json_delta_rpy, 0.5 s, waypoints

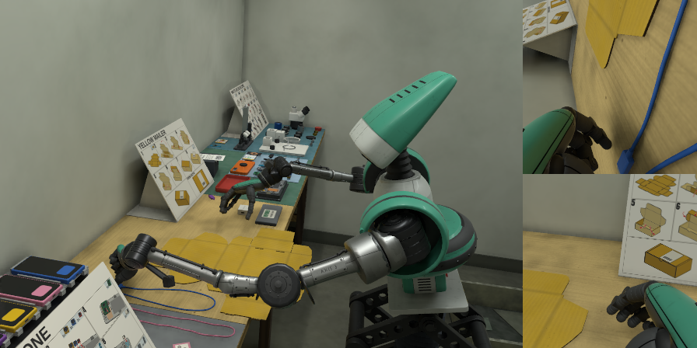R 575 -204 867, 13 55 -82, 99 -13 7, 76, tips 15 1 124, 21 93 126, 4 92 125, -13 92 122, -27 91 108. L 786 228 819, 64 7 -76, -10 99 1, 42, tips 16 -6 124, 15 -83 126, 6 -43 74, -10 -40 66, -21 -39 59. Base. Camera 204 1251 1540, 18 -92 -33, -97 -22 6

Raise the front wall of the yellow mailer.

{"right": {"position": {"x": -0.5, "y": 0.2, "z": 10.4}, "rotation": {"roll": -0.1, "pitch": -0.2, "yaw": 0.0}, "grip": 0.80, "thumb": {"thumb_x": 0.1, "thumb_y": -0.7, "thumb_z": -0.4}, "index": {"index_x": 0.0, "index_y": 0.2, "index_z": 0.0}, "middle": {"middle_x": 0.0, "middle_y": 0.2, "middle_z": 0.0}, "ring": {"ring_x": 0.0, "ring_y": 0.1, "ring_z": 0.0}, "little": {"little_x": -0.6, "little_y": 2.7, "little_z": -1.1}}, "left": {"position": {"x": -0.3, "y": 1.3, "z": 6.6}, "grip": 0.40, "thumb": {"thumb_x": -0.2, "thumb_y": -3.9, "thumb_z": -0.1}, "index": {"index_x": -0.1, "index_y": -0.4, "index_z": -0.1}, "middle": {"middle_x": 0.0, "middle_y": 0.0, "middle_z": 0.2}, "ring": {"ring_x": 0.0, "ring_y": 0.0, "ring_z": 0.1}, "little": {"little_x": 0.2, "little_y": -0.1, "little_z": 0.4}}}
